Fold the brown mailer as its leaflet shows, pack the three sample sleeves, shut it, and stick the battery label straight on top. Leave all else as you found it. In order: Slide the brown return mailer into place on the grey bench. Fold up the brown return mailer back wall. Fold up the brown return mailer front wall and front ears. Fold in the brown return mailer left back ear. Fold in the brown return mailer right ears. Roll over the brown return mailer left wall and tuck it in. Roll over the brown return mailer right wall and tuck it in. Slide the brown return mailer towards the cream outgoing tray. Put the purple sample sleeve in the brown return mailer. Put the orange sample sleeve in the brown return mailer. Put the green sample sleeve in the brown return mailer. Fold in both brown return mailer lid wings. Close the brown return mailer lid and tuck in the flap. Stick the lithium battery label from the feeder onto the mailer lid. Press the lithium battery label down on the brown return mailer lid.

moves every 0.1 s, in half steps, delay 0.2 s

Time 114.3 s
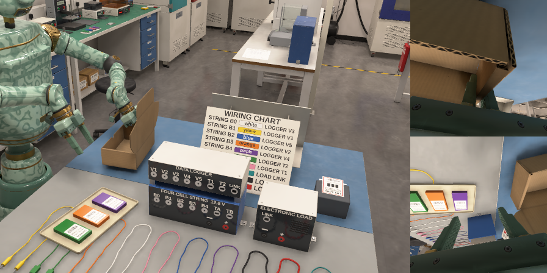C528 R403682560549587490520500598074e330614514 L445710645557581489520499598009e395655720

hold
hold
L499510501
L499522499
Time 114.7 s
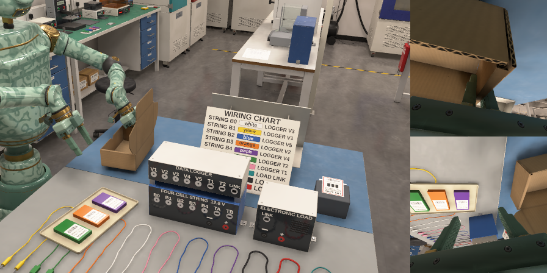C528 R403682560549587490520500598074e330614513 L445710645557581489520499598009e395655719

L499528499
L499526499
L497516500
hold
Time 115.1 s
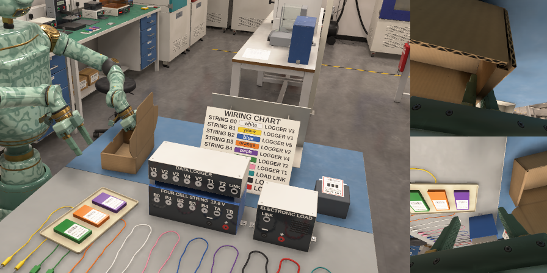C528 R403682560549587490520500598074e330614513 L445716644557581489520499598009e394658718

hold
hold
L501502501501500499526
hold
hold
